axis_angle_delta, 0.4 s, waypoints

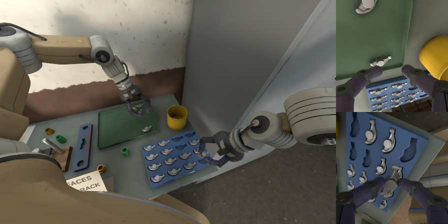R 321 -8 917, 0 40 -92, -45 -82 -36, 15, tips 0 -17 146, 0 15 146. L 409 312 911, 0 -42 -91, 72 -63 29, 27, tips 0 22 146, 0 -22 147. Base. Head 25 47. Camera 96 35 1347, 62 28 -73, 42 -91 0

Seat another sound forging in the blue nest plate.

right position: 0.9 -1.3 -2.2; rotation: -1.00 -0.02 0.01 21.2; gripper: 0.1; thumb: 0.0 1.1 -0.4; index: 0.0 -1.5 -0.6
left position: 4.0 5.9 -2.9; rotation: 0.79 -0.15 -0.59 28.0; gripper: 2.7; thumb: 0.0 -0.1 0.0; index: 0.0 0.0 0.0
base: 0.0 0.0 0.0
head: -0.2 0.0
